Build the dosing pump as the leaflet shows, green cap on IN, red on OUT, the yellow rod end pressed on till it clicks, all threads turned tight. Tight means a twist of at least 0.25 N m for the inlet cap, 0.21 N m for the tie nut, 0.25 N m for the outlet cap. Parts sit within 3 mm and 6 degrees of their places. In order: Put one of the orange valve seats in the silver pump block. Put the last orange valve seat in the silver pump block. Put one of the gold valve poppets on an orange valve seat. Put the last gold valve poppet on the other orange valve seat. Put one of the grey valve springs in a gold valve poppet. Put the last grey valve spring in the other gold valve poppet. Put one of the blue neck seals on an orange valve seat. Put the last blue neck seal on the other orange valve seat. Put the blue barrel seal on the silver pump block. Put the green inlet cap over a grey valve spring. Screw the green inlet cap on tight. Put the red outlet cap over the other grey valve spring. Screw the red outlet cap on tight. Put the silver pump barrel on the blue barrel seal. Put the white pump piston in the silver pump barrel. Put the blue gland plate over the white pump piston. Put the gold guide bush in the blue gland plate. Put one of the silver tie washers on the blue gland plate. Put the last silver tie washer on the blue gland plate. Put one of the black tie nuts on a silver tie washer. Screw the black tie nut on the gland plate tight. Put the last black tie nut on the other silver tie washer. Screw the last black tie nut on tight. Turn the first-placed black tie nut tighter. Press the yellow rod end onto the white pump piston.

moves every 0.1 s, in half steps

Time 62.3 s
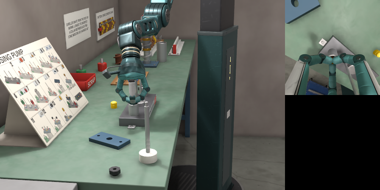C517 R490602559501600502499498600001t500492636i508504636m492505636e515537636

Ri495495496m505495496
Ri495495496m505495496
R500500500t500502499i497498498m503498498
Rt500500501i499500500m501500500
Rt500499500i501500500m499500500
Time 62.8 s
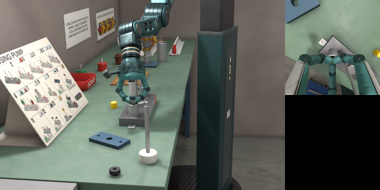C517 R491602559501600502499498600002t500491636i508505636m491505636e515537636

Rt500498500i501501500m499501500
Rt500498499i502501499m498501499
Rt500497499i502501499m498501499
Rt500495500i504502500m496502500
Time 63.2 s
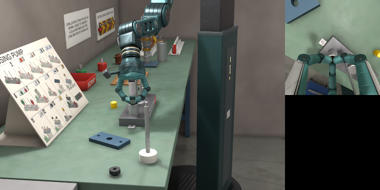C517 R491602559501600502499498600007t500489636i510506636m489506636e515537636

hold
hold
hold
hold
hold
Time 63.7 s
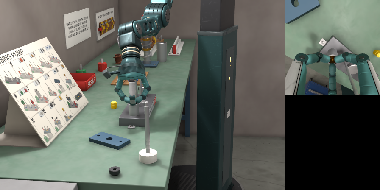C517 R491602559501600502499498600014t500484636i513508636m486508637e515537636

R500480500t500495500i505503500m496502500
R498454501t500494500m495503500
R495428504m496502500
R490410512
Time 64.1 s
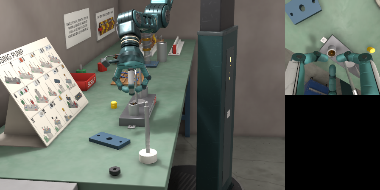C517 R490591560501600502499498600025t500479636i518510636m482510637e515538637

R480406523502506499500
R469414537502512499500
R457438554502518499500
R449466569504522498500
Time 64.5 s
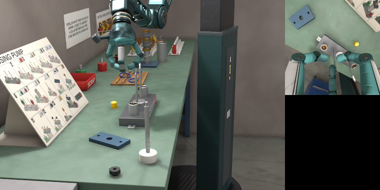C517 R482575569501600502510498600025t500478636i518510636m482511637e512539639

R445494584504524498500
R445512593504526498500
R450524598505526497500
R456530597505526496500
